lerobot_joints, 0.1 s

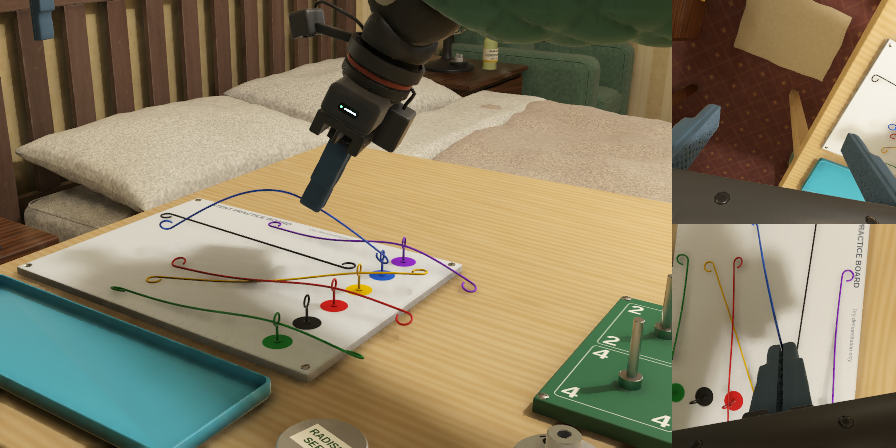R joints 104 25 -100 96 115 -61 -32, 772 113 79, -6 44 -90, 99 13 0, 1. L joints 122 61 -109 92 105 -99 29, 781 494 214, 0 0 -100, 0 -100 0, 110. Torso joints 447. Camera 108 -215 329, 85 39 -35, 42 -91 0
{"right_j1.pos": 104.0, "right_j2.pos": 24.6, "right_j3.pos": -100.1, "right_j4.pos": 95.7, "right_j5.pos": 115.5, "right_j6.pos": -61.4, "right_j7.pos": -32.2, "right_grip.pos": 1, "left_j1.pos": 122.4, "left_j2.pos": 61.1, "left_j3.pos": -109.2, "left_j4.pos": 91.7, "left_j5.pos": 105.1, "left_j6.pos": -98.7, "left_j7.pos": 29.1, "left_grip.pos": 100, "t1.pos": 447.0}

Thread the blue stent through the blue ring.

{"right_j1.pos": 106.3, "right_j2.pos": 21.3, "right_j3.pos": -103.2, "right_j4.pos": 94.7, "right_j5.pos": 113.8, "right_j6.pos": -66.6, "right_j7.pos": -33.5, "right_grip.pos": 4, "left_j1.pos": 122.4, "left_j2.pos": 61.2, "left_j3.pos": -109.2, "left_j4.pos": 91.7, "left_j5.pos": 105.1, "left_j6.pos": -98.7, "left_j7.pos": 29.1, "left_grip.pos": 100, "t1.pos": 447.5}
